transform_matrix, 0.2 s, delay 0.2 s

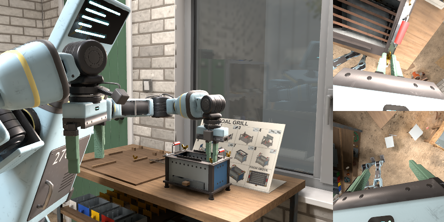R 330 -340 305, 1 0 -100, 0 -100 0, 110. L 543 280 161, -1 1 -100, 93 -36 -1, 13. Base. Camera 631 -975 482, -20 97 -11, 98 21 0
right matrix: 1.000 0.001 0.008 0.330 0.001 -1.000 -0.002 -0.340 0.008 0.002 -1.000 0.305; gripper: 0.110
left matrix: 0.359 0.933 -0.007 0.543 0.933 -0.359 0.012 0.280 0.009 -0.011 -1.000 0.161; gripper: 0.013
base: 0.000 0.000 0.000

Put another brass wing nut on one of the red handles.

left matrix: 0.377 0.926 -0.009 0.543 0.926 -0.376 0.012 0.280 0.007 -0.013 -1.000 0.163; gripper: 0.023
